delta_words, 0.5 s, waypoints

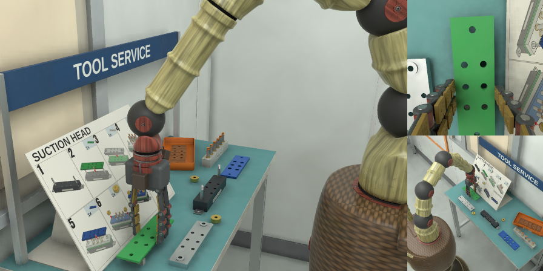R -115 559 888, 1 100 0, -94 1 34, 55. Base. Camera 605, 1 34 94, 100 -3 0

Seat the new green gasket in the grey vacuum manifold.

R right 83 up 62 away 143 tipaway 0 close 9 B500500500
